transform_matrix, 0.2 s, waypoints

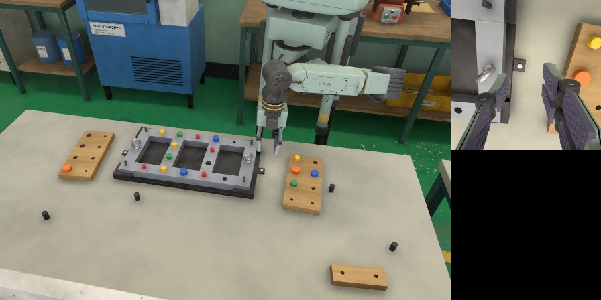R 582 64 105, 1 -1 -100, -39 92 -1, 40. Base. Camera 1380 324 806, -67 -34 -66, -46 89 1
matrix: -0.922 -0.388 0.005 0.582 -0.388 0.922 -0.007 0.064 -0.002 -0.008 -1.000 0.105; gripper: 0.040
base: 0.000 0.000 0.000

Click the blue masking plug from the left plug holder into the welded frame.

matrix: -0.921 -0.390 0.000 0.572 -0.390 0.921 0.001 0.121 0.000 0.001 -1.000 0.098
